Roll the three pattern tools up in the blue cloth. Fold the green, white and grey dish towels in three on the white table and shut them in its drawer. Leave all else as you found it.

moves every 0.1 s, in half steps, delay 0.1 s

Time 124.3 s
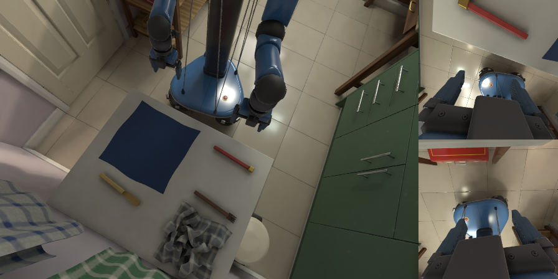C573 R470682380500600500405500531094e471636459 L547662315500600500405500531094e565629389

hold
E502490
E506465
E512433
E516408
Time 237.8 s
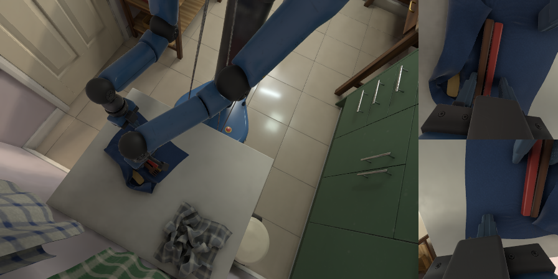C573 R443684318518598491455500411000e471634392 L455684286491599505564502576046e527615326

L505500513
L504500507
L502500504
hold
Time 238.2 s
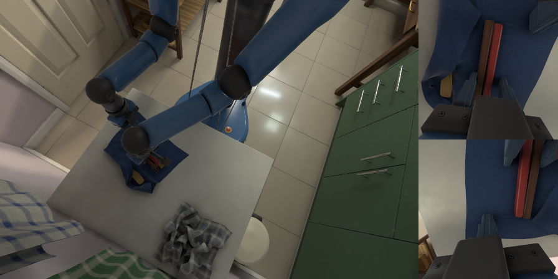C573 R443684318518598491455500411000e471634392 L456684289491599504564503577046e529617328

hold
hold
L501494497
L501484497
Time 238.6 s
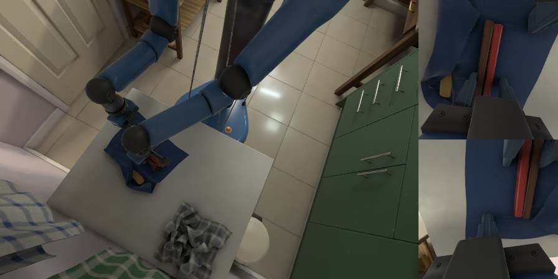C573 R443684318518598491455500411000e471634392 L456684289491599505564502577046e529617328

L500476496
L500472491500500500497
L499474476497502499500
L495482460492504497493
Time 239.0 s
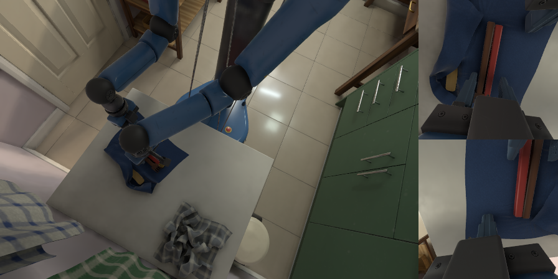C573 R443684318518598491455500411000e471634392 L456679287491599504564503577046e529617328

L492490448487504497500
L492496444487506497495
L493498441486506498500
L491498442486506498500
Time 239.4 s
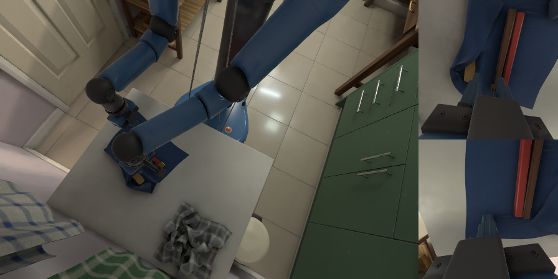C573 R443684318518598491455500411000e472634392 L455677276493600496567508574036e525613324

L493498454488506499500
L495498467492504497500
L498498483
L499498494498500501497
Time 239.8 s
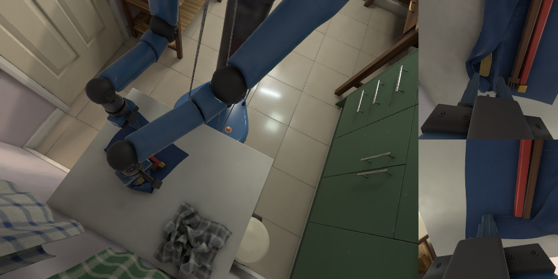C573 R443684318518598491455500411000e472634392 L454676267494599489570512570036e522608319

L500500500498500501497
L500502500500500500500
hold
hold
